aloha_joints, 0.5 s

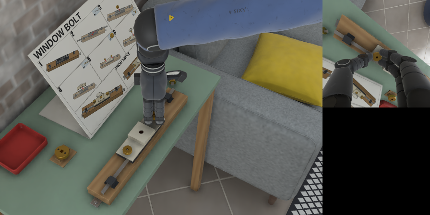R joints -22 127 -8 92 -54 32 6, 628 -791 69, 0 0 -100, -20 98 0, 14, tips 0 -20 176, 15 17 177, -15 16 177. Torso joints 449. Base. Camera 466 -67 992, 12 -62 -77, -98 -19 0
[-0.389, 2.217, -0.132, 1.610, -0.945, 0.561, 0.111, 0.09, 0.000, -0.020, 0.176, 0.015, 0.017, 0.177, -0.015, 0.016, 0.177, 0.449, 0.000, 0.000, 0.000]

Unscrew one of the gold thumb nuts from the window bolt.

[-0.410, 2.346, -0.285, 1.645, -0.692, 0.635, -0.850, 0.00, 0.000, -0.007, 0.171, 0.015, 0.011, 0.175, -0.015, 0.009, 0.175, 0.449, 0.000, 0.000, 0.000]
